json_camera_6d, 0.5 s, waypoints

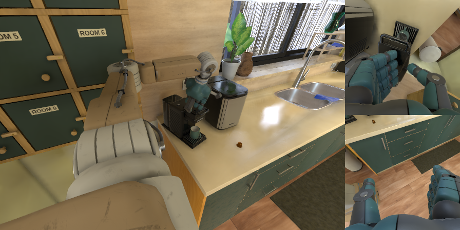R 689 471 177, 8 15 99, 100 4 -9, 156, tips 0 -96 181, 43 93 184, 14 93 184, -14 93 184, -43 93 184. L 108 -51 809, -12 60 79, -52 64 -56, 27, tips 0 28 180, 43 -25 183, 14 -25 183, -14 -25 183, -43 -25 183. Camera 700, 0 -82 -57
{"right": {"position": [0.689, 0.471, 0.177], "rotation": [0.050, -0.988, 0.143, 0.996, 0.038, -0.086], "gripper": 0.156, "thumb": [0.000, -0.096, 0.181], "index": [0.043, 0.093, 0.184], "middle": [0.014, 0.093, 0.184], "ring": [-0.014, 0.093, 0.184], "little": [-0.043, 0.093, 0.184]}, "left": {"position": [0.108, -0.051, 0.809], "rotation": [0.843, 0.483, -0.237, -0.524, 0.637, -0.565], "gripper": 0.027, "thumb": [0.000, 0.028, 0.180], "index": [0.043, -0.025, 0.183], "middle": [0.014, -0.025, 0.183], "ring": [-0.014, -0.025, 0.183], "little": [-0.043, -0.025, 0.183]}}

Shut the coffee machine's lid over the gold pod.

{"right": {"position": [0.690, 0.471, 0.178], "rotation": [0.050, -0.988, 0.143, 0.996, 0.038, -0.086], "gripper": 0.156, "thumb": [0.000, -0.096, 0.181], "index": [0.043, 0.093, 0.184], "middle": [0.014, 0.093, 0.184], "ring": [-0.014, 0.093, 0.184], "little": [-0.043, 0.093, 0.184]}, "left": {"position": [0.107, -0.043, 0.814], "rotation": [0.836, 0.494, -0.237, -0.531, 0.623, -0.575], "gripper": 0.027, "thumb": [0.000, 0.028, 0.180], "index": [0.043, -0.025, 0.183], "middle": [0.014, -0.025, 0.183], "ring": [-0.014, -0.025, 0.183], "little": [-0.043, -0.025, 0.183]}}
